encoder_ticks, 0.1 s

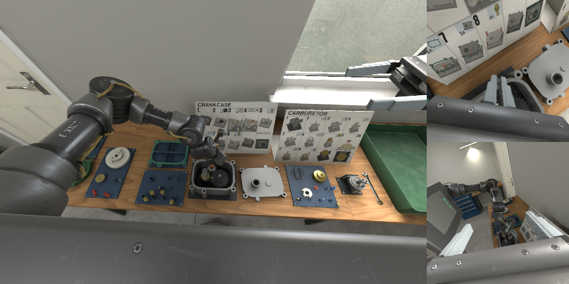R joints 37 71 -1 120 -57 48 -96, 411 -290 549, 10 97 -24, 99 -13 -8, 110. L joints 78 10 -116 104 -41 -39 -53, 477 -16 111, 36 -34 -87, -70 -72 -1, 7. Torso joints 875. Base. Head 3 56. Camera 121 4 751, 56 3 -83, 5 -100 0
2466,2851,2041,3410,1399,2595,961,110,2936,2158,729,3230,1581,1608,1444,7,875,0,0,2048,2081,2686

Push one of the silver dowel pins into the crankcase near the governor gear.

2468,2850,2040,3411,1398,2594,961,110,2935,2159,729,3229,1583,1608,1442,0,875,0,0,2048,2080,2685
